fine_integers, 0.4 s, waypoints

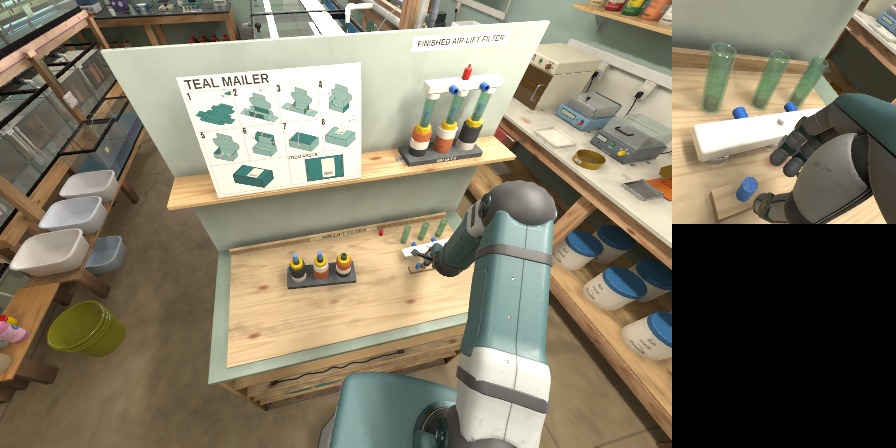R 611 -5 970, 10 24 -97, 92 -38 0, 28, tips 15 25 124, 22 68 125, 4 69 125. Base. Head 14 49. Camera 15 191 1808, 63 15 -76, 23 -97 0
61131,-456,96959,-24744,-16543,-3263,2815,1497,2524,12433,2151,6799,12506,365,6877,12535,0,0,0,2358,8636

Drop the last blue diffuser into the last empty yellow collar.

62117,843,92549,-24500,-16883,-3196,2807,1496,2478,12384,2153,6804,12555,368,6962,12540,3,0,1,2356,8635
